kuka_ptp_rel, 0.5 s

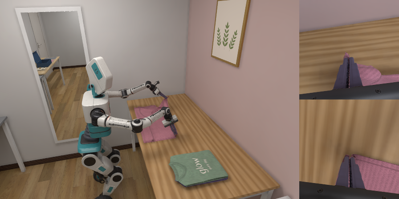R joints 84 29 -81 62 71 -75 124, 686 -226 51, 36 1 -93, -93 0 -36, 4. L joints 69 30 -43 73 37 -73 26, 754 271 170, 74 0 -67, 0 -100 0, 4. Torso joints 284. Base. Camera 173 -1546 1050, 19 88 -43, 97 -23 -3

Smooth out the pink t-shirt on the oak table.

R: PTP_REL {A1 1.44, A2 -8.72, A3 0.83, A4 -17.85, A5 3.81, A6 -3.57, A7 -9.98}
R: GRIP(1.4)
L: PTP_REL {A1 3.81, A2 -9.29, A3 -1.06, A4 -23.56, A5 -0.80, A6 12.82, A7 -8.02}
L: GRIP(1.8)
